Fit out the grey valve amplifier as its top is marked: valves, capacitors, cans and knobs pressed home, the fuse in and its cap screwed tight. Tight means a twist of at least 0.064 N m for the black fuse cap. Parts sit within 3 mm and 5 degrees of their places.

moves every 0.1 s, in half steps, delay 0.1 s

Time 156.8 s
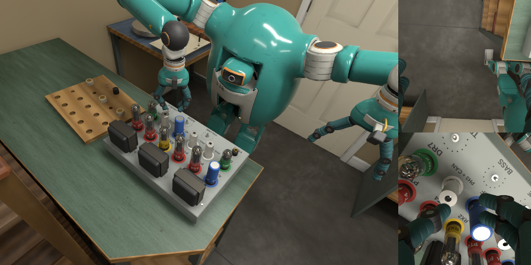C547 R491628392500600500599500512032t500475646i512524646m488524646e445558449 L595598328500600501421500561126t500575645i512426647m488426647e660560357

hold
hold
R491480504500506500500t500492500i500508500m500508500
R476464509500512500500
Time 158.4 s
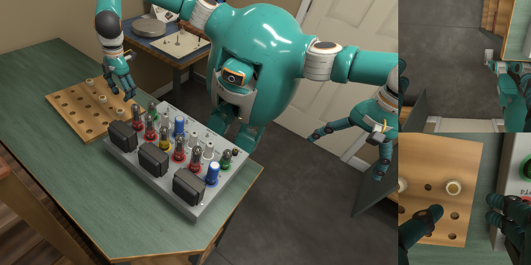C547 R441637411500600500581500442048t500467645i512532646m488532646e435564484 L594598328500600501421500561126t500575645i512426647m488426647e660560357

R479580508499510502500e493528496
R495560501
R503530499
R502510501
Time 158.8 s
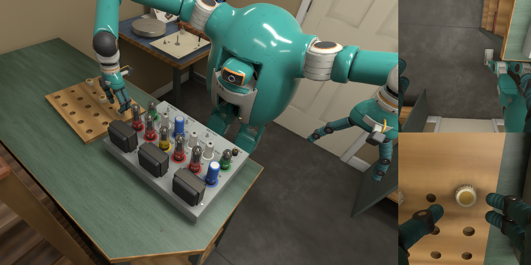C547 R438651412500600500579500438048t500467645i512532646m488532646e434568483 L594598328500600501421500561126t500575645i512426647m488426647e660560357

hold
hold
R502512501t500504500i500496500m500496500
R503524502t500505500i500495500
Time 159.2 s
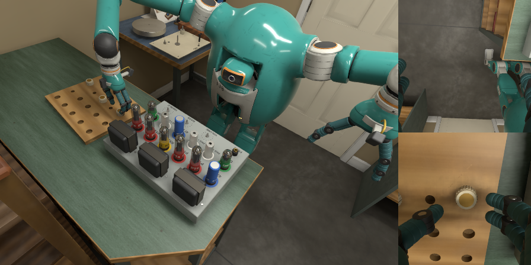C547 R439651412500600500579500438047t500467645i512532646m488532646e434569483 L594598328500600501421500561126t500575645i512426647m488426647e660560357

R504528500m500496500
R503524499t500505500i500495500m500496500
R500518500t500505500i500495500m500496500
R500512500t500505500i500495500m500496500
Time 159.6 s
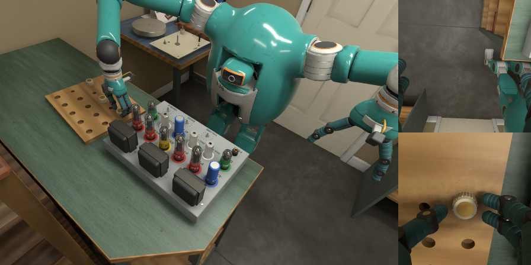C547 R439657413500600500579500438035t500473645i512526646m488526646e434571482 L594598328500600501421500561126t500575645i512426647m488426647e660560357

R500506500t500505500i500495500m500496500
Rt500505500i500495500m500496500
Rt500505500i500495500m500496500
Rt500505500i500495500m500496500
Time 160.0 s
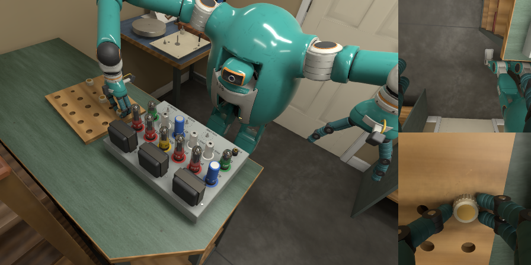C547 R439657413500600500579500438025t500479645i512521647m488522646e434571482 L594598328500600501421500561126t500575645i512426647m488426647e660560357

Rt500499500i500501500m500496500
Rm500496501
Rm500496501
Rt500509497i500493498m500496498
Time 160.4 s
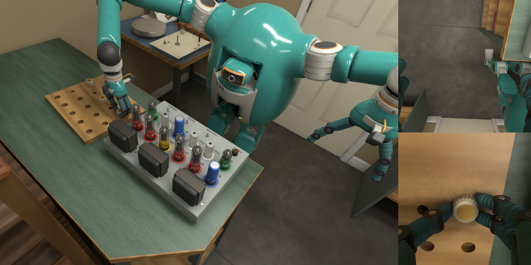C547 R439657413500600500579500438025t500478646i512521647m488518647e434571482 L594598328500600501421500561126t500575645i512426647m488426647e660560357

R498496499t500522492i500484495m500488495
R500476500t500521492i500484495
R500452500t500522490i500482493m500484493
R500424500t500525488i500478492m500481492
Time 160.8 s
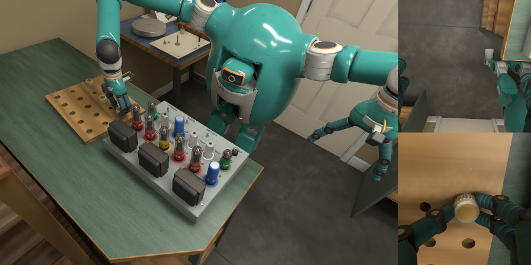C547 R439652412500600500579500438020t500482645i512520646m488518646e434569483 L594598328500600501421500561126t500575645i512426647m488426647e660560357

R502406501t500527486i500477490m500479491e510460515
R512398496m500480491
R528406491
R555428482501500498500t500528485i500475489m500478490
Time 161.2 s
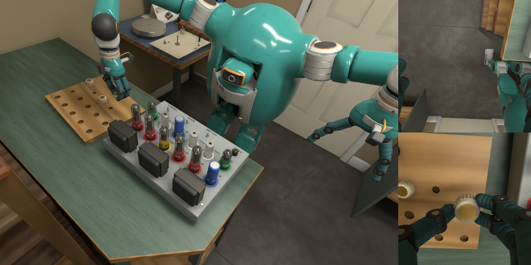C547 R442632412500600499579500438019t500482644i512519646m488517646e436562485 L594598328500600501421500561126t500575645i512426647m488426647e660560357

R580450471t500529484i500474488m500477489
R595474466e508478451
R600488464e510478443
R600496464498500499500
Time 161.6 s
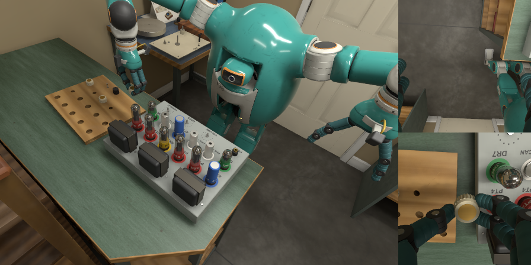C547 R461625405500600500579500438019t500483644i512519646m488517646e438557475 L594598328500600501421500561126t500575645i512426647m488426647e660560357

R601498463
R603500464499500497500
R603500464e528486421
R601498463e533486422
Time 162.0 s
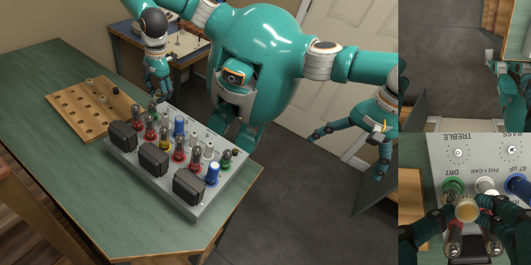C547 R483624397501600499579499438019t500483644i512519646m488517646e443555459 L594598328500600501421500561126t500575645i512426647m488426647e660560357

R601498463498500499500e540484421
R600502464499500497500
R600502464
R600512464
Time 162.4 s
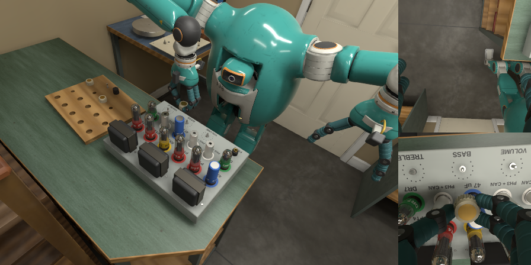C547 R505624389502600499579498438019t500483644i512519646m488517646e452552441 L594598328500600501421500561126t500575645i512426647m488426647e660560357

R595528466497500498500e557502427
R575552472e547518437
R548568482t500531483i500472487m500476489e531532451
R523568493t500534480i500469485m500473487
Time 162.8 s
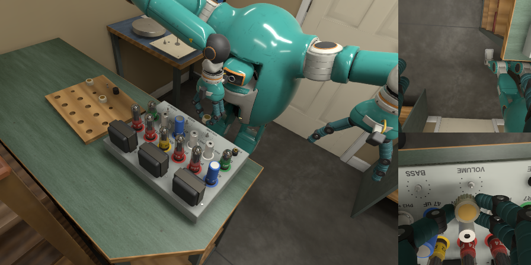C547 R521635383502600498579497438018t500483644i512519646m488517646e463556427 L595598328500600501421500561126t500575645i512426647m488426647e660560357

R507552497t500535478i500468484m500471485
R500530500
R500510500t500535479
hold
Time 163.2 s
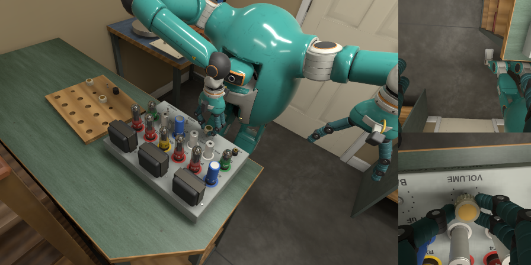C547 R522642382503600497579496438018t500483644i512519646m488517646e463560425 L594598328500600501421500561126t500575645i512426647m488426647e660560357

hold
R499504502504500498500
R501510503505500496500
R499514502
R500516500501500498500
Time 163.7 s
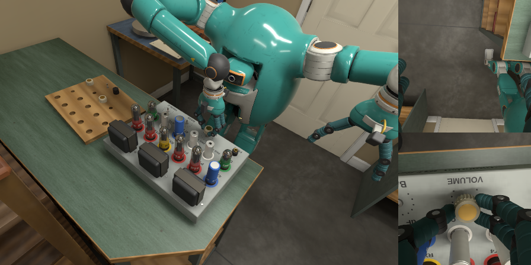C547 R522643383504600499579496438018t500483644i512519646m488517646e462562425 L594598328500600501421500561126t500575645i512426647m488426647e660560357

R500518500
R500520500
R500522500
R500522500
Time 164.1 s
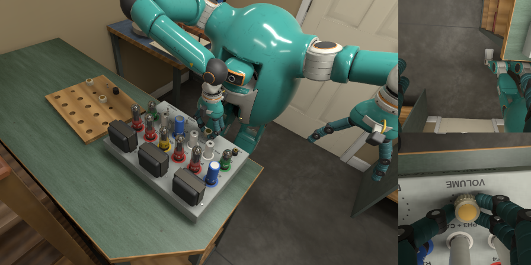C547 R522647383505600500579496438018t500483644i512519646m488517646e462564424 L594598328500600501421500561126t500575645i512426647m488426647e660560357

R500526500
R500530500t500536478i500469486m500472487
hold
R501524503
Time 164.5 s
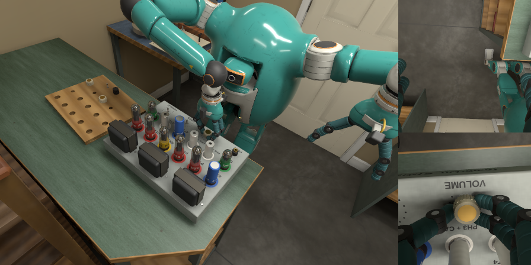C547 R522648383505600499579495438018t500483644i512519645m488516645e462565424 L594598329500600501421500561126t500575645i512426647m488426647e660560357

R501510503
R501498503e503490499
R501496503
hold
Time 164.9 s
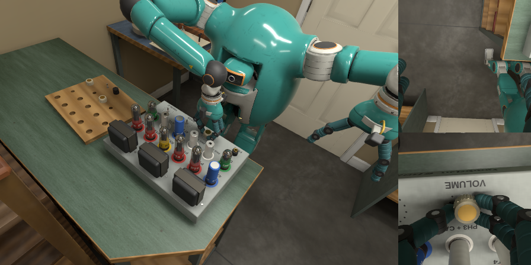C547 R522647383505600500579496438018t500483644i512519646m488517645e462564424 L594598328500600501421500561126t500575645i512426647m488426647e660560357

hold
hold
R502496501
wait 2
R502498501t500520491i500483494m500485494
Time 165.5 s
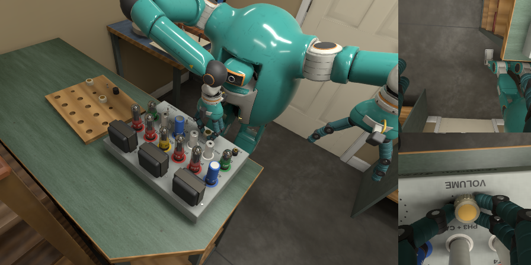C547 R522647383505600499579496438020t500482644i512520646m488518646e463564424 L594598328500600501421500561126t500575645i512426647m488426647e660560357

R502500501t500500499i500499500m500499500
Rt500499500i500501500m500501500
Rt500498500i500503500m500503500
R499496502t500498500i500504500m500504500
R499488502t500492500i500508500m500509500
R500468500t500487500i500511500m500514500
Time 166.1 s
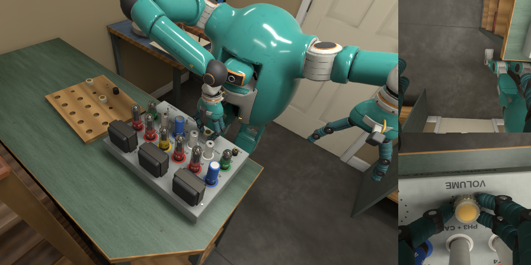C547 R522646383505600500578496438029t500478645i512524646m488522646e462563424 L594598328500600501421500561126t500575645i512426647m488426647e660560357

R497450501t500489501i500508500m500511501
R491430504i500505500m500506501
R478420510
R453430521e471460553
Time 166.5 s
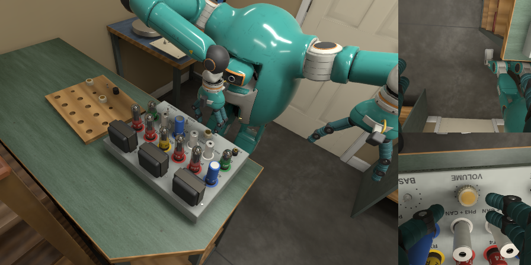C547 R520632384505600499578496438048t500467645i512532647m488533647e460557429 L594598328500600501421499561126t500575645i512426647m488426647e660560357

R427450533502500501500
R411472540
R404494543502500501500
R400500543
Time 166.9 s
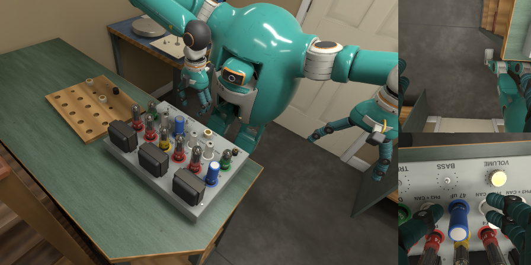C547 R502625392504600500578496438049t500467645i512532647m488533647e449554445 L594598328500600501421499561126t500575645i512426647m488426647e660560357

R402502544501500503500e456504586
R404502543e463504585
R403502542e468510585
R403504542501500503500e473514584
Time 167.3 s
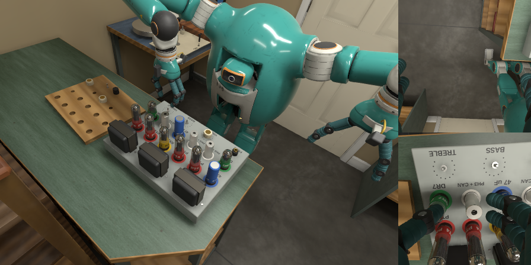C547 R481626401504600500579497438049t500467645i512532647m488533647e441556464 L594598328500600501421499561126t500575645i512426647m488426647e660560357

R403504542e481508582
R403504542
R403502542
R403502542
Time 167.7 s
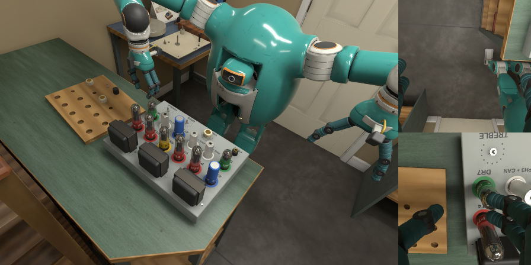C547 R460626411503600500579498438049t500467645i512532647m488533647e437558481 L594598328500600501421499561126t500575645i512426647m488426647e660560357

R402502544501500503500
R404502543
R403502542e504506549
R403508542501500503500e505504543
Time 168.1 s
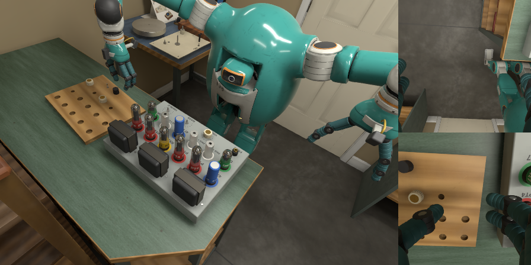C547 R439627420502600500579499438049t500467645i512532647m488533647e437561494 L594598328500600501421499561126t500575645i512426647m488426647e660560357

R405514541e505506535
R413532537
R425552532499500502500
R450576521
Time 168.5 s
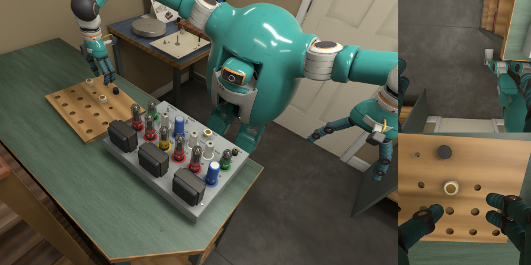C547 R420634429501600500579499438049t500467645i512532647m488533647e437564500 L594598328500600501421500561126t500575645i512426647m488426647e660560357

R476586509
R493576503
R500556500
R501530498
